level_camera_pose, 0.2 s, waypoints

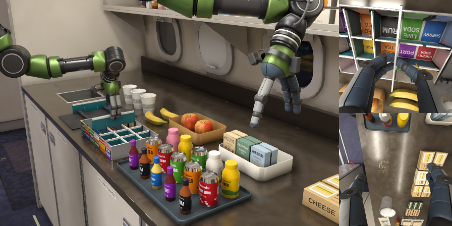R 234 274 787, 0 100 0, 76 0 65, 126, tips 0 -75 146, 12 74 147, -12 74 147. L -229 484 1389, 6 99 -9, -53 11 84, 0, tips 0 7 144, 12 -7 146, -12 -7 146. Base. Camera 579, 0 32 95, 100 1 0
R559569447500600500576500565126t500500500i500500500m500500500 L443621597506599491447511584000t500500500i500500500m500500500 B500500500

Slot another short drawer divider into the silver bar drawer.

L443622597t500476486i500522488m500523487
